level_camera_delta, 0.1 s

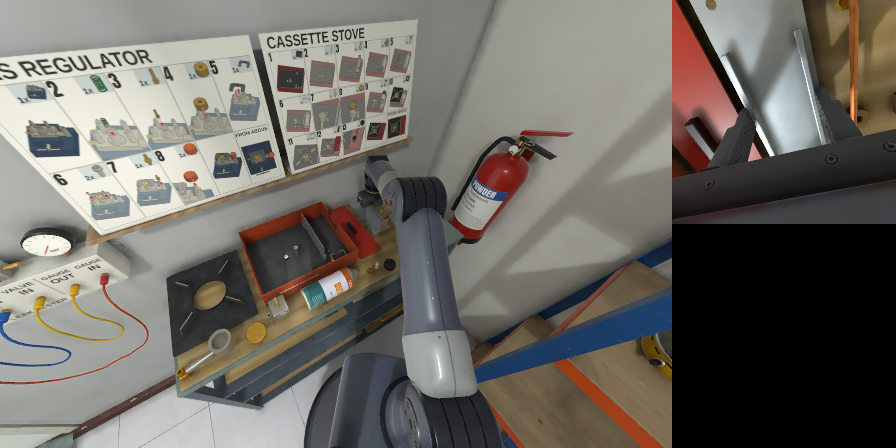R 140 653 638, 1 100 -1, 88 0 48, 61. Base. Camera 1497, 0 75 66, 100 0 0

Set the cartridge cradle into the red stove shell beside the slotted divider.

R501482483504489502487
